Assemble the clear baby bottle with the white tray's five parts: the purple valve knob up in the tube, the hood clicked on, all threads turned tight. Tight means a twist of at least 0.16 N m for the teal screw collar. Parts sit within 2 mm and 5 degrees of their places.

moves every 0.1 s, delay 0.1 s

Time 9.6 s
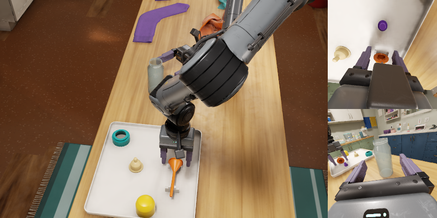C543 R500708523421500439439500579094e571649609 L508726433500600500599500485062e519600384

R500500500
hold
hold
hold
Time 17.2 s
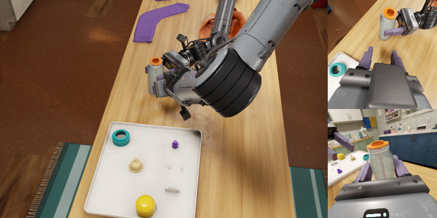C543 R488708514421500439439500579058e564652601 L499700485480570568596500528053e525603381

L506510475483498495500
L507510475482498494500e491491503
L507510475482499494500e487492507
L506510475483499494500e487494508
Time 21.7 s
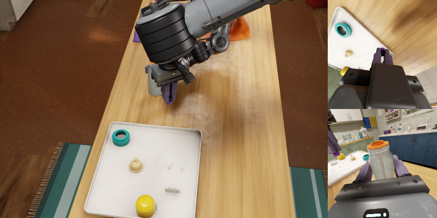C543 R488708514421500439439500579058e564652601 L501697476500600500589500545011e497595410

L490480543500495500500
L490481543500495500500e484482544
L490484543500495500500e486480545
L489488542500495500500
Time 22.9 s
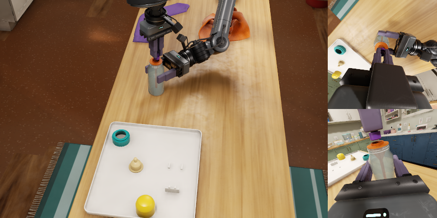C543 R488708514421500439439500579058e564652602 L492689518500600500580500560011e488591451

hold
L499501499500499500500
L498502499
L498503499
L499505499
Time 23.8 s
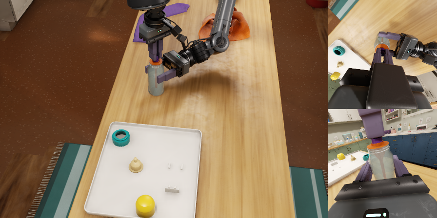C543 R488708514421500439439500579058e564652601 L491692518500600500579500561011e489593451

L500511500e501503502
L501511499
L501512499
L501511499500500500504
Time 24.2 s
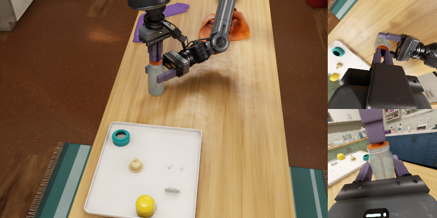C543 R488708514421500439439500579058e564652601 L491694518500600500579500561012e489594452

L501510499
L501507499
L501505499
L501502499
L501501499
hold
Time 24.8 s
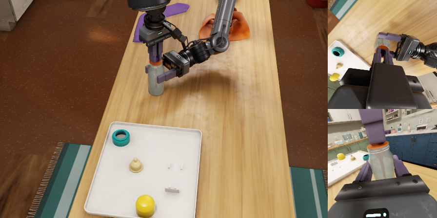C543 R488708514421500439439500579058e564652601 L491694518500600500579500561012e489594451

L501500500
hold
hold
hold
L500500500500500500534
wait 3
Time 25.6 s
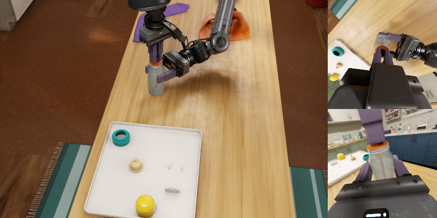C543 R488708514421500439439500579058e564652601 L491694517500600500579500561016e489594451

hold
hold
L500499500
L500492499
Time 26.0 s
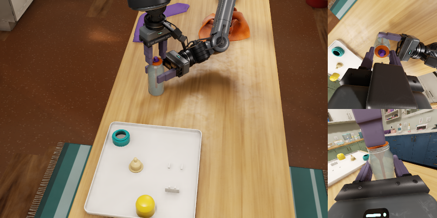C543 R488708514421500439439500579058e564652601 L492694517500600500579500561046e489594451

L499485494
L496485479
L494489463
L493497453e502489456
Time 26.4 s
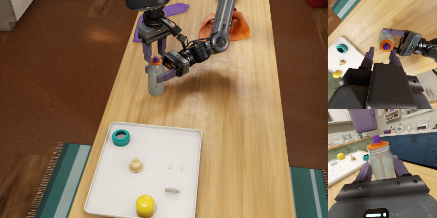C543 R488708514421500439439500579058e564652601 L490688511500600500579500561046e488591446

L493505450
L494511450
L494515450
L493517451
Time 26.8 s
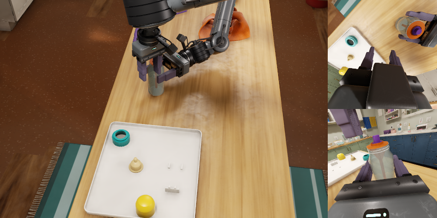C543 R488708514421500439439500579058e564652602 L487691489500600500579500561046e490588426

L493517452e515501464
L493518452
L492518451
L493518451
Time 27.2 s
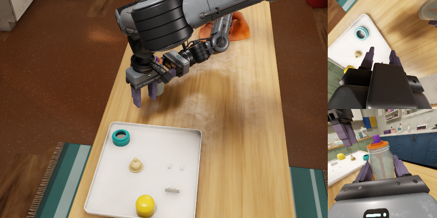C543 R488708514421500439439500579058e564652601 L483699467500600500579500561046e497590409

L493517451e520500470
L494517451e518498475
L493517453
L493519458
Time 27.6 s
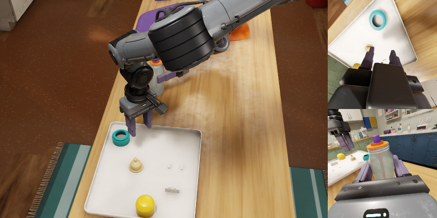C543 R488708514421500439439500579058e564652601 L480707445500600500579500561046e505590395

L495520466
L497518476
L498514485
L499507493
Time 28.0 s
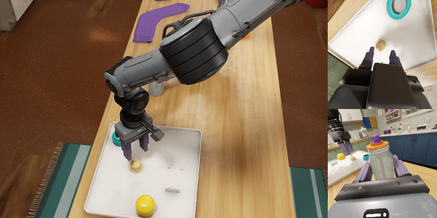C543 R488708514421500439439500579058e564652601 L478715432500600500579500561046e510593390

L499502498
hold
hold
L500505501
L500511501
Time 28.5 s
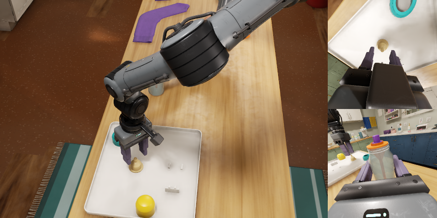C543 R488708514421500439439500579058e564652601 L477716431500600500579500561046e511593390

L500517500
L500521500
L500519500
L500514500e496506507
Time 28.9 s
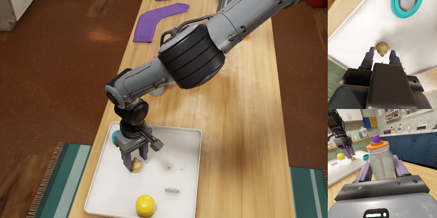C543 R488708514421500439439500579058e564652601 L477723431500600500579500561046e510598393

L500507500
hold
hold
L500500500500500500467
hold
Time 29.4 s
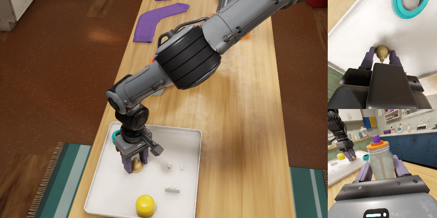C543 R488708514421500439439500579058e564652601 L477727431500600500579500561046e509600395

hold
hold
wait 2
L500500500
hold
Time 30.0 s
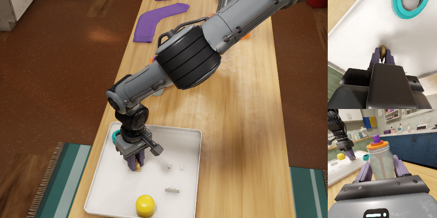C543 R488708514421500439439500579058e564652601 L477727431500600500579500561016e509599395

L501499500
L501492501500500500496
L500482503
L500470506
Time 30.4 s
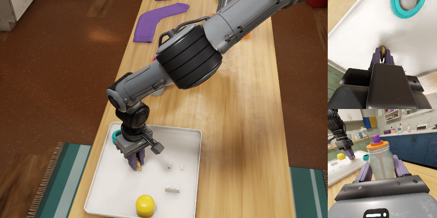C543 R488708514421500439439500579058e564652601 L478724431500600500579500561016e509599394

L501461512
L504463525e495481500
L505471538
L506478546
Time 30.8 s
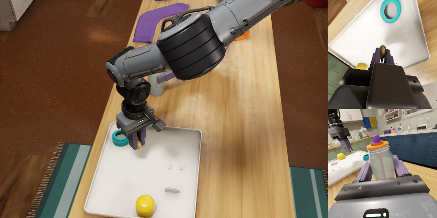C543 R488708514421500439439500579058e564652601 L479709440499600500579501561016e509591391

L507481549
L508482549
L508482549e480497529
L507482549e479495534
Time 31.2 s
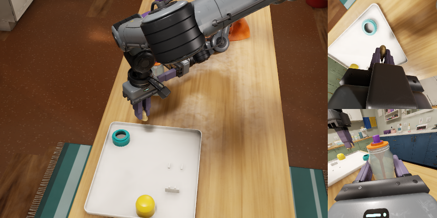C543 R488708514421500439439500579058e564652601 L483700461499600500579500561016e502590400

L507482549
L507482548
L507482548
L507483548e486497540
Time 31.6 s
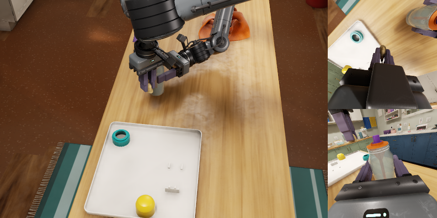C543 R488708514421500439439500579058e564652601 L486692483500600500579500561016e494589416

L508484549e487494544
L507488549
L507493547
L507501542
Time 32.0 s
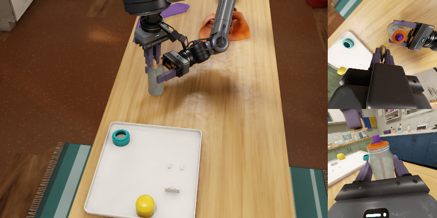C543 R488708514421500439439500579058e564652601 L490686505500600500579500561016e488587435

L505508536
L503514520
L501516506
L500510499
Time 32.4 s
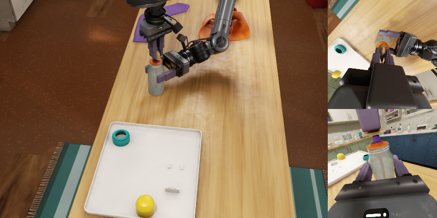C543 R488708514421500439439500579058e564652601 L492690517500600500579500561016e488591450

L500503499
hold
hold
L499501500
L499502501
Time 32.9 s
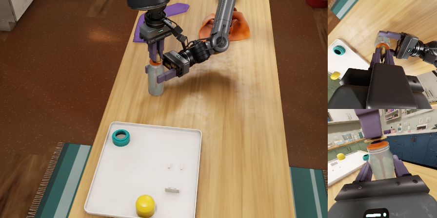C543 R488708514421500439439500579058e564652601 L492691517500600500579500561016e489593450

L500503501
L500504500
L500504500
L499504500
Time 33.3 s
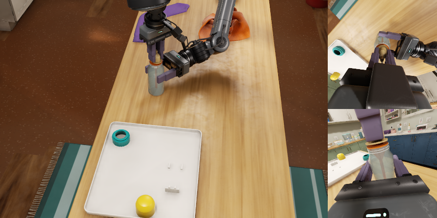C543 R488708514421500439439500579058e564652601 L492692517500600500579500561023e489593451

hold
L500504500
hold
hold
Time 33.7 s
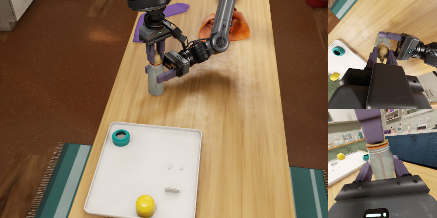C543 R488708514421500439439500579058e564652601 L491693517500600500579500561029e489594451

L500500500500500500540
L500500500500500500540
L500500500500500500540
L500500500500500500540
L500500500500500500540
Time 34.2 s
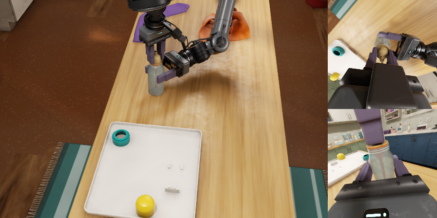C543 R488708514421500439439500579058e564652601 L491694517500600500579500561031e489594451

L500500500500500500536
hold
hold
L500499500
